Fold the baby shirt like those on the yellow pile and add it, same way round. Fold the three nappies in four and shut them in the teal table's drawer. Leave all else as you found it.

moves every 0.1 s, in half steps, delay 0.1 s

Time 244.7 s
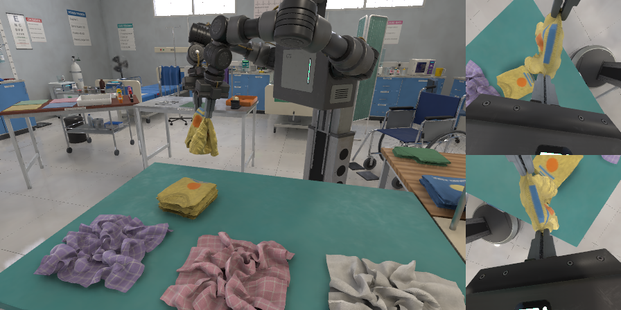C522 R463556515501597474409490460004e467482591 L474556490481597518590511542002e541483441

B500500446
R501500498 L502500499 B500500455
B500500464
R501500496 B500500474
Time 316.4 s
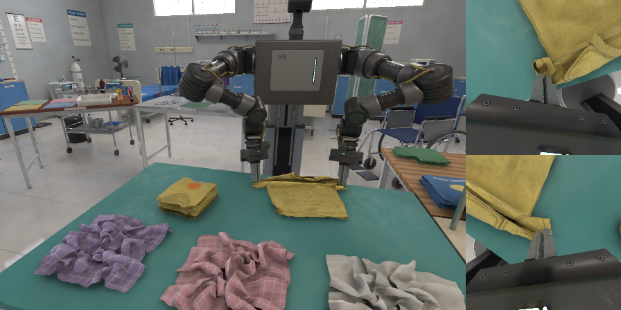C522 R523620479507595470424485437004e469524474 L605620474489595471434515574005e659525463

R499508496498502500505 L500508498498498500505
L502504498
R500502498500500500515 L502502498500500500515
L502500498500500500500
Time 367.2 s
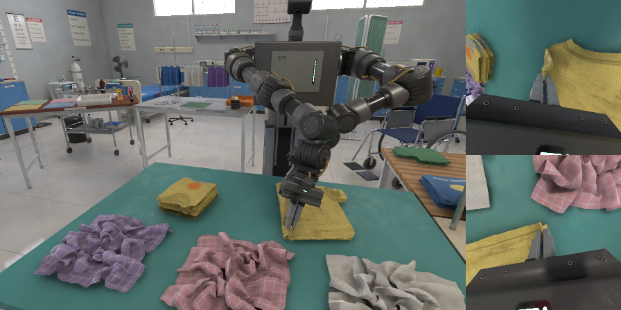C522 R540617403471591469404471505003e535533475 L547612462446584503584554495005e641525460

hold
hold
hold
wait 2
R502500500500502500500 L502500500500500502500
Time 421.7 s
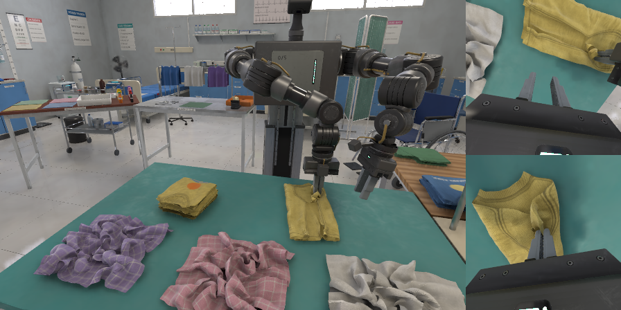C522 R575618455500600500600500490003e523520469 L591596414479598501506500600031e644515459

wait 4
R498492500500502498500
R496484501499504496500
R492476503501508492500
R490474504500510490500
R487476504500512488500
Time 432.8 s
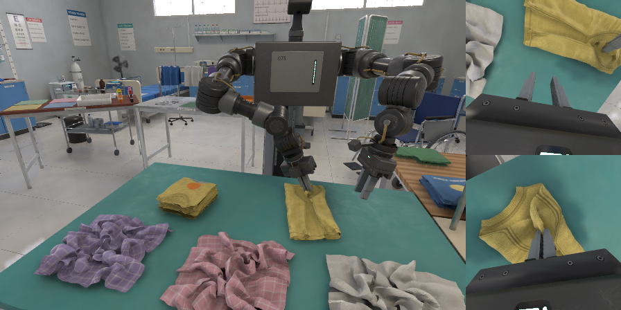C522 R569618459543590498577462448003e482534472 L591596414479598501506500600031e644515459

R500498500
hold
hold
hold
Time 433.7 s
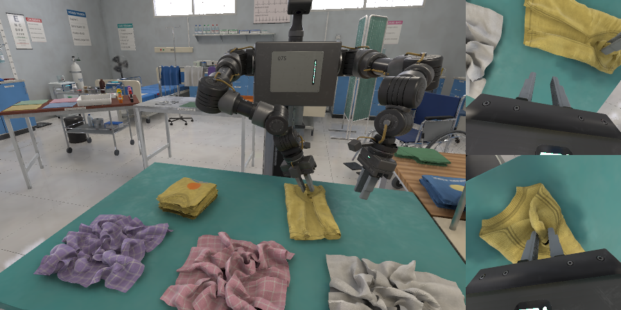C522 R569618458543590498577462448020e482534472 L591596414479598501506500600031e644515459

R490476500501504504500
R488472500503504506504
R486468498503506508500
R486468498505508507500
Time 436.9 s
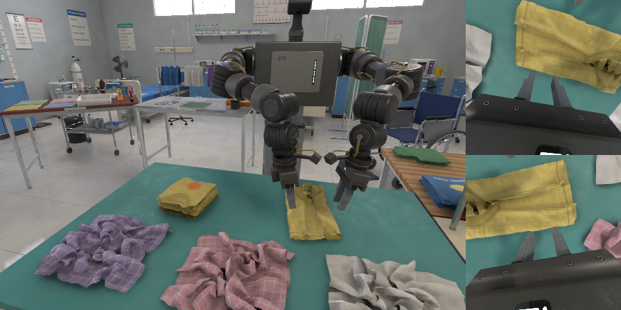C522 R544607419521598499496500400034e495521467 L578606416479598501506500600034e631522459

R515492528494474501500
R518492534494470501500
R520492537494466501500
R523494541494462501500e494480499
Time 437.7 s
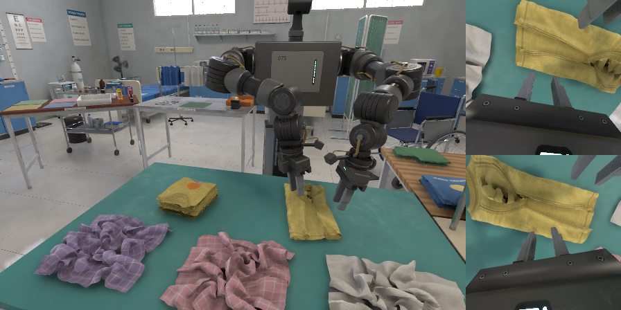C522 R552604433520598499538491408031e491517468 L578606416479598501506500600034e631522459

R525496542492458503500
R523496541492460501500 L500500502
R523496539492460501500
R520498535494462503500
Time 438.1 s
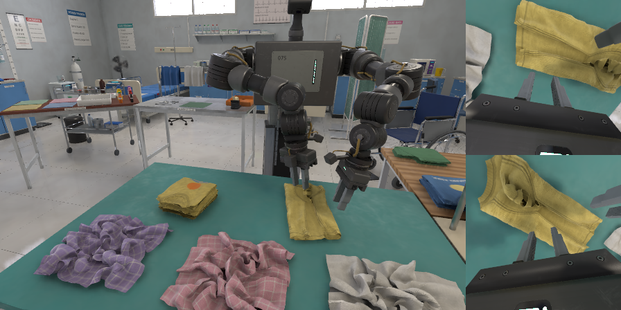C522 R556603440518598498561488422031e492515467 L578606417479598501506500600034e631522459

R517500532494464503500
R517500530495464505500
R517502532495464505500
R518504534495462505500
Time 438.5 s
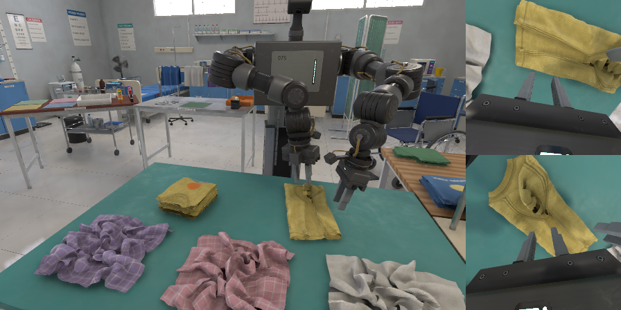C522 R559603446516599499578486439031e494514467 L578606417479598501506500600034e631522459

R518508534495462505497
R517508532495462507500
R517510528495464507500
R514510524497466507500
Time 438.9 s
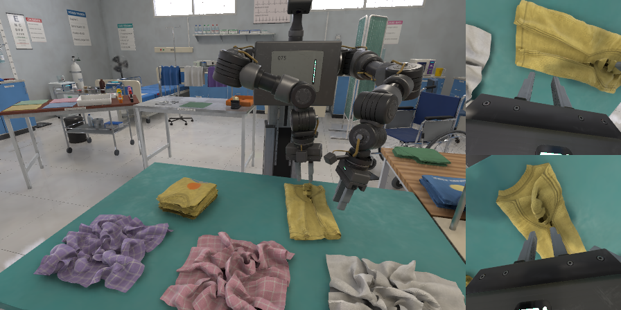C522 R562604452513599499591488460028e498513467 L578606417479598501506500600034e631522459

R514512522497468507500e532490497
R511510520499472506500
R509512517499476506500
R506512511499484504500
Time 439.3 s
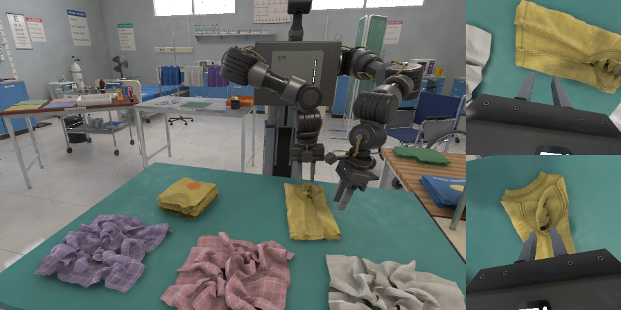C522 R565607456509600500598492480028e504511467 L578606417479598501506500600034e631522459

R503514506499490504500
R502518502501494504500
R502520502501494504500
R502524502500494502500
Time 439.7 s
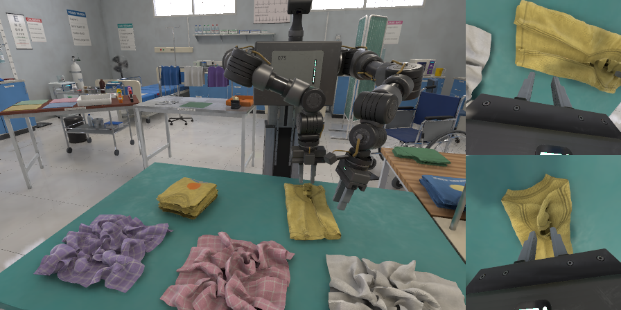C522 R566610457506600500599494487028e508512467 L578606417479598501506500600034e631522459

R500524502498496502500
R498526500498496502500
R500522500
R500518500500498502500
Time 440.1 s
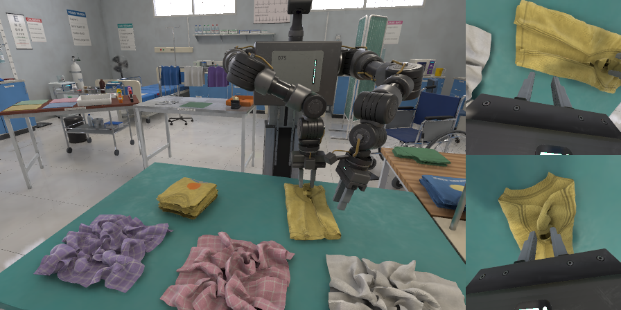C522 R566614458504600499599496490028e510515467 L578606417479598501506500600034e631522459

R502512500
R500508500
hold
hold
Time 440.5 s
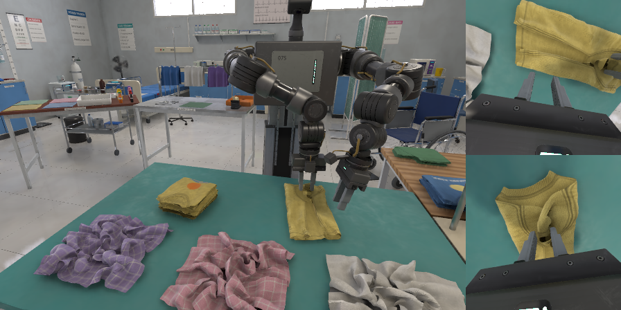C522 R566616458503600500599497490028e511517467 L578606417479598501506500600034e631522459

hold
hold
R500500502500500500472
hold
hold
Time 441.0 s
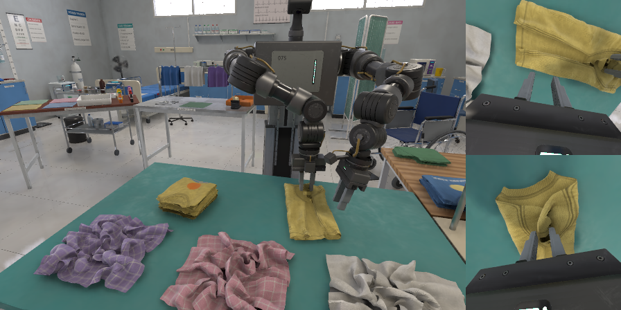C522 R566617458503600500599497490016e511517467 L578606417479598501506500600034e631522459

hold
hold
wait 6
R498498502498506498500
R494496503493512497500
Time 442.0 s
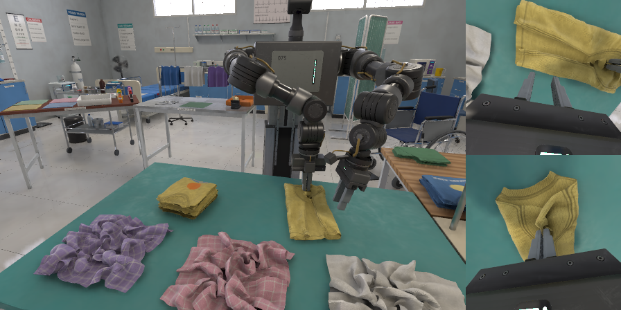C522 R566617458504600500599496490003e511517467 L578606417479598501506500600034e631522459

R491496506491522495500
R489496510489526494500
R487498510489532492500
R488498512488532490500
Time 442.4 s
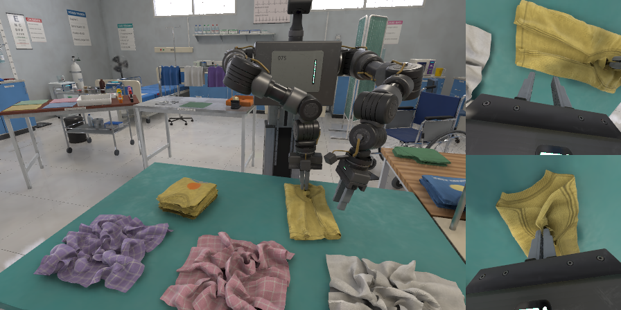C522 R564616459506600493597492477003e507518467 L578606417479598501506500600034e631522459

R489500510488534490500
R491500510488534488500
R491502510490534486500
R491506510489536484500
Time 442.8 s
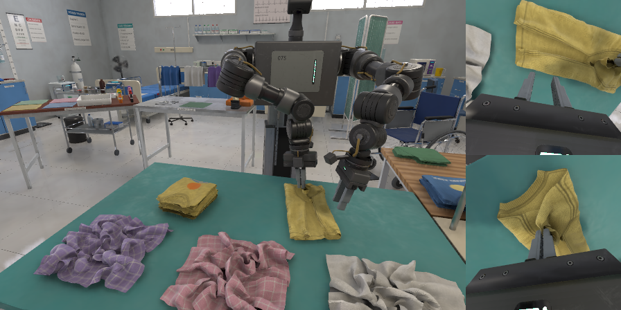C522 R562616461511598483589483458003e501520467 L578606417479598501506500600034e631522459

R493508509491536483500
R493510509491534483500
R495510509493528485500
R497508507494520487500e483516505
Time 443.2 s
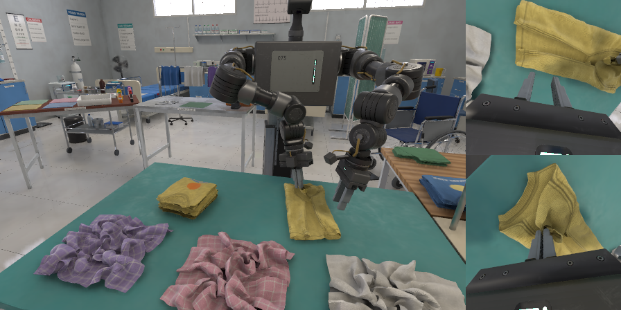C522 R561617462517595475575471441003e495525468 L578606417479598501506500600034e631522459

R499504504497512492500
hold
hold
hold
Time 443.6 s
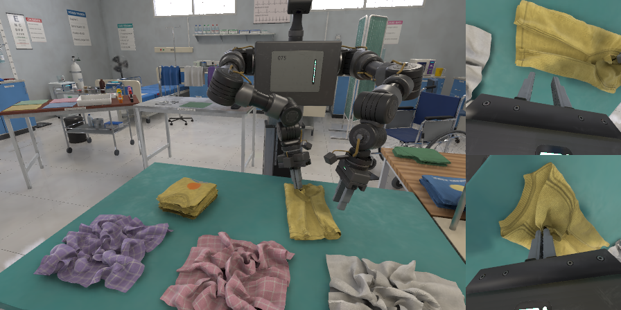C522 R561618463519594472569467436003e493527468 L578606417479598501506500600034e631522459

R498502502496502490500
R499504504495504481500
R497506507493506471500
R495504507493506467500
R495504507493506469500
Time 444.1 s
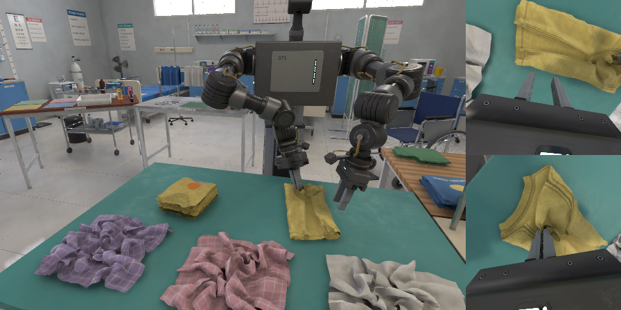C522 R561619464527591469564459436003e486531470 L578606417479598501506500600034e631522459

R495502507494504475510
R497500505496502487505
R498500502499502494511
R500498502500500498500
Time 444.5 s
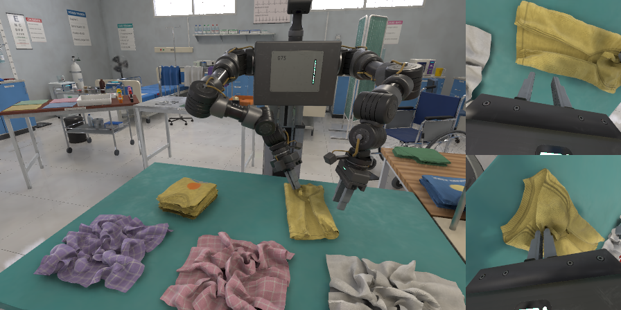C522 R559619465540584465555447436012e472538476 L578606417479598501506500600034e631522459

R498498502500500500512
R493494507502500500500
R487490510
R482486515504498499500
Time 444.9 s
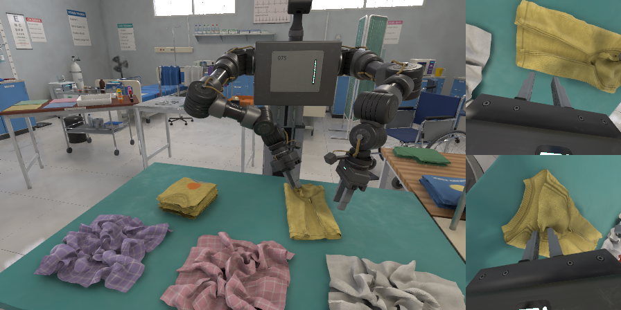C522 R559619465541584465554446435017e471538476 L578606417479598501506500600034e631522459

R480482513506498499505
R478476504510502500500
R477470494514508502500e492454491
R477464482519514503500e497438484
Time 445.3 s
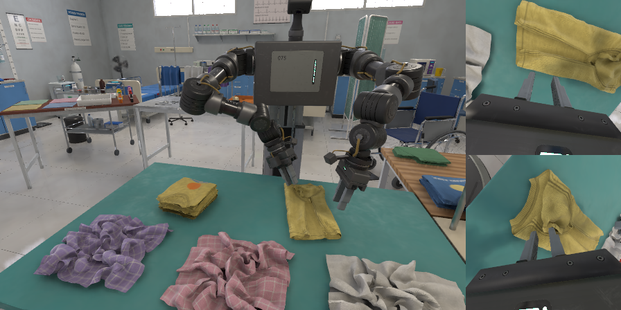C522 R555616467541585468554449433022e467535477 L578606417479598501506500600034e631522459

R473460472525520504504
R473460462527526504500
R475462458529528505500
R478470455527530506500
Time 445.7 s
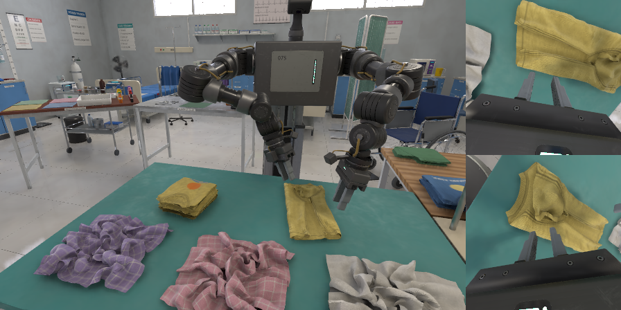C522 R551609463536590476547460421026e467524475 L578606417479598501506500600034e631522459

R484478452525528506503
R488490449521526505500
R491496443519526503500
R492502437517526503500
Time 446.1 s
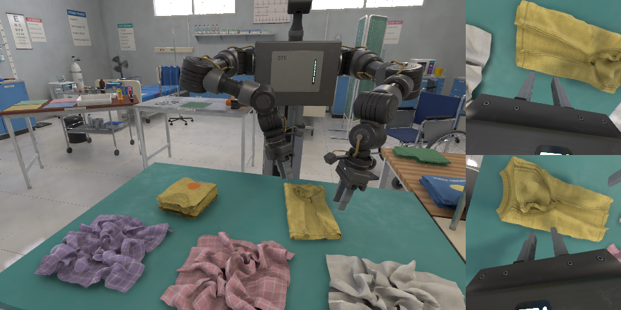C522 R547604454530594485532475409029e470517473 L578606417479598501506500600034e631522459

R492504428517526503500
R491504422517526503500
R493504418515526504503e548492486
R493506420515524504500
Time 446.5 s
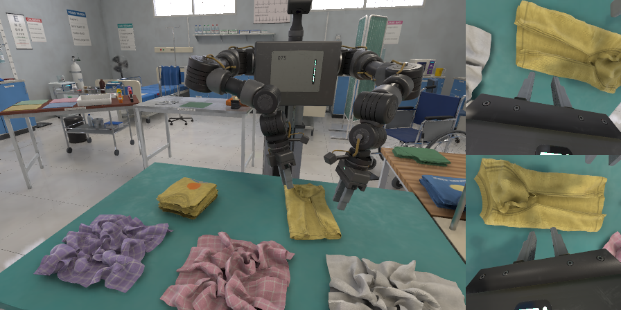C522 R546605441526596492516487402029e475517471 L578606417479598501506500600034e631522459

R493506422513522506503
R495506430511522504500
R496506436509518505500
R494506450507514503500
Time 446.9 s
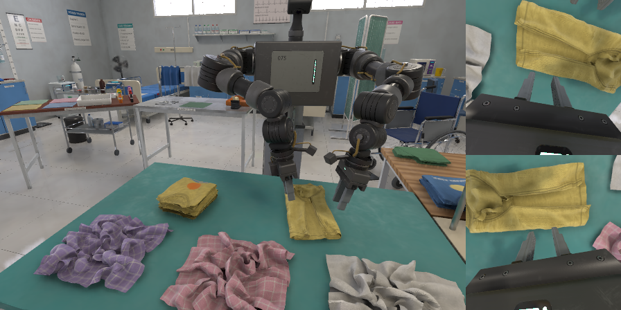C522 R545606427522597497502496400033e487516468 L578606417479598501506500600034e631522459

R496504462504510501500
R496500478
hold
hold
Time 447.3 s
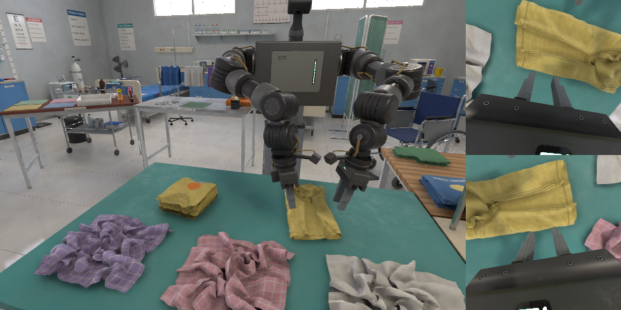C522 R544607419521598499494500400033e495518467 L578606417479598501506500600034e631522459

hold
B501500500
B509500500
B523500500
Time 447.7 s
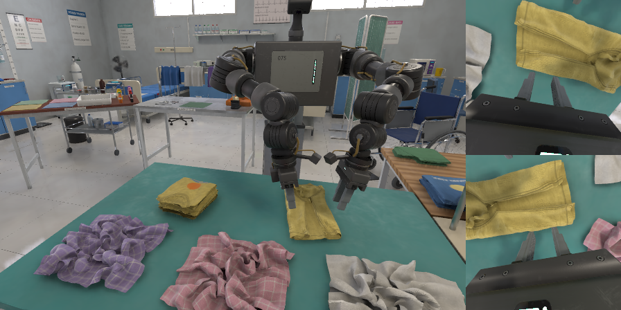C522 R544606418521598499494500400033e495518467 L578606416479598501506500600034e631522459

B535500500
R501508492 B535500499
B525500499
hold
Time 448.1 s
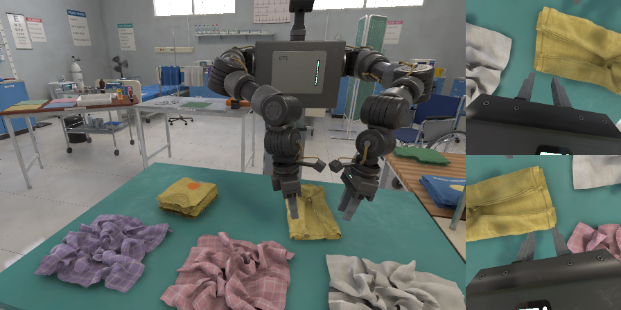C522 R543608405521598499494500400033e495517456 L577607403479598502506499600034e631522448

hold
hold
R499490520
hold
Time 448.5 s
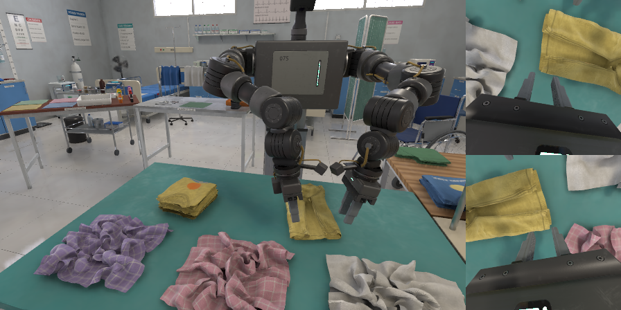C522 R543606404521598498494500400033e492517453 L577606402479598501507500600034e633522445

hold
hold
hold
hold
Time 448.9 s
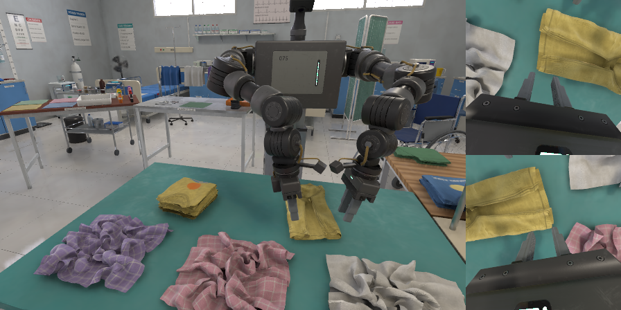C522 R543607404521598499494500400033e494518453 L577607402479598502506500600034e630522445

hold
hold
R503508495 L495510497
R506520489 L493520493
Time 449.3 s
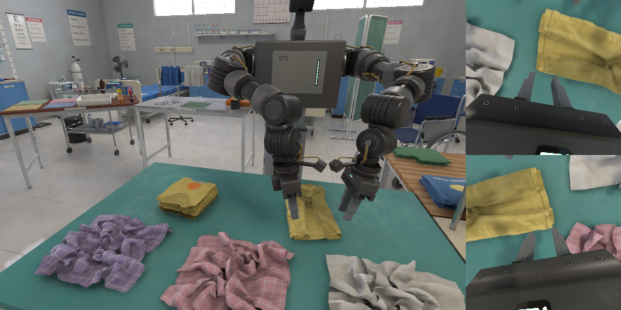C522 R543606405521598498494500400033e495518453 L577606403479598501506500600034e630522445

R510528486 L487528494
R512530488 L485530494
R514532486 L481532497
R514532486 L483534495
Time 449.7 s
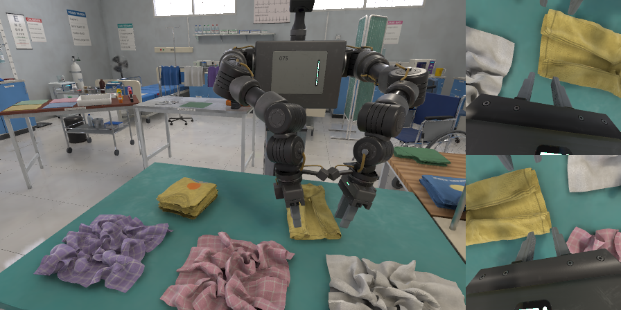C522 R545612402521598499494500400033e499521453 L574611402479598502507500600034e626525446

R510528486 L485528494
R509522490 L489522496
L493512497
hold
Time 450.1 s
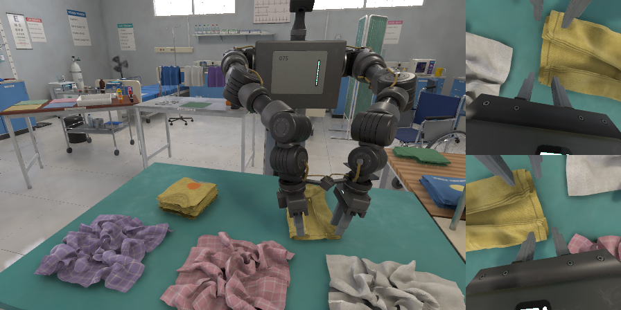C522 R546617400521598499494500400033e507525454 L572616401479598502507500600034e620528447

R500500500 L500500500
hold
hold
R500504502502500502500 L500504502502500500500
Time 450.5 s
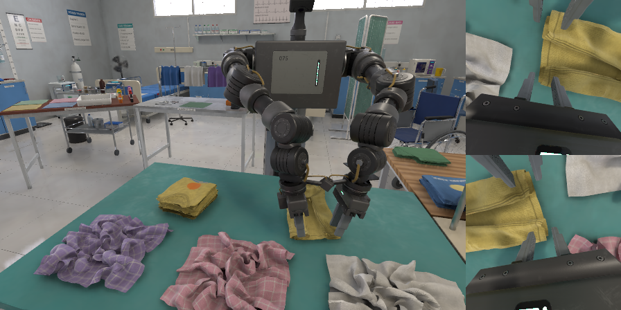C522 R547617400521598499494500400033e508526454 L571617401479598502507500600034e619529447

R498510502506500501500 L499510506506500497500
R497518505511500502500 L499516508510500496500
R497518505511500502503 L497516509510500496503
R499516504511498502500 L499516508510500498500
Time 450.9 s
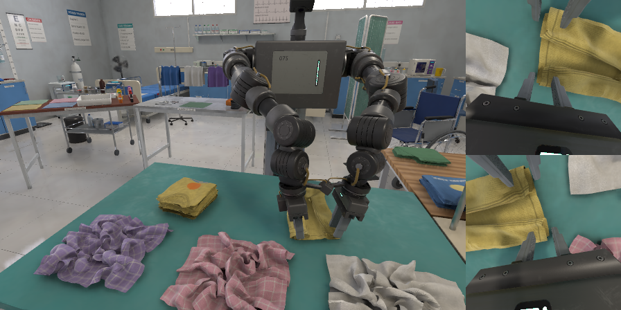C522 R546619401520598503494504400033e513528455 L571619402480598505506496600034e615529448

R500510502 L499512508508502499500
R502506502504498501500
R500500500
hold
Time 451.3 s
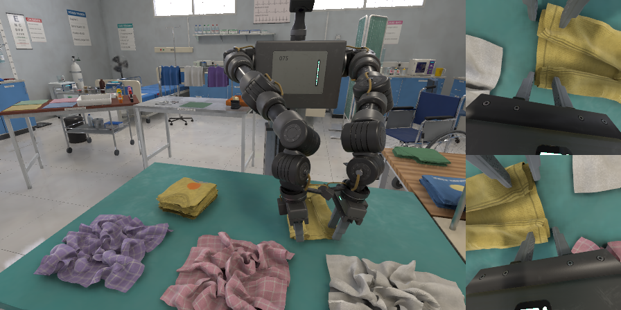C522 R546621401519598507495508400036e522532457 L571621403481598510507491599037e606532451

L500500500
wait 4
L500500500
R500502502 L500502500
R500506502 L498506500
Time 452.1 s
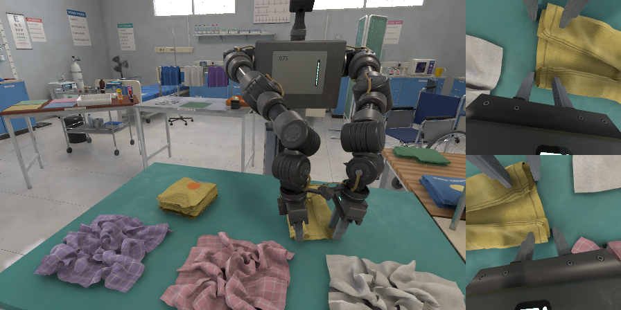C522 R546621401519598507495509400036e523532457 L571621403481598510507492599037e606532451

R502508502 L498508502
R502508500 L496508503
R502508500 L498508500
R502508500 L498508500500500500497
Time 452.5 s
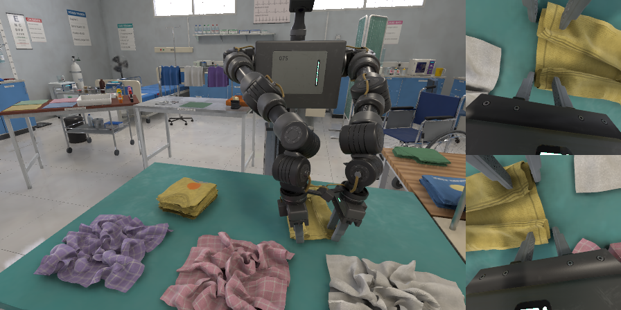C522 R547622401519598508495509400036e523533458 L571622403481598510507491599037e605533451

R502508502 L498508500
R500508502 L498508500
L498510500
R500508502500500500495 L498510500500500500497
